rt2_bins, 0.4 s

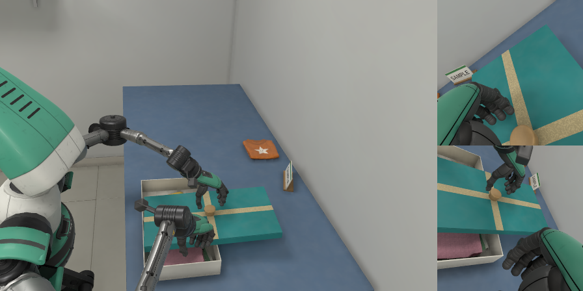R 442 -81 215, 1 0 -100, 64 77 1, 28, tips 15 25 124, 21 68 125, 4 68 125, -12 68 122, -27 70 110. L 557 181 131, 3 0 -100, -99 -10 -3, 60, tips 15 -9 125, 21 -84 126, 4 -84 125, -12 -85 122, -28 -87 109. Base. Camera 310 -812 990, 21 83 -52, 98 -21 7

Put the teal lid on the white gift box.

0 128 128 128 128 128 128 182 128 128 128 128 128 128 128 128 128 128 128 128 128 128 128 128 129 120 128 128 128 94 128 128 128 128 128 128 128 128 128 128 128 128 128 128 128 128 128 128
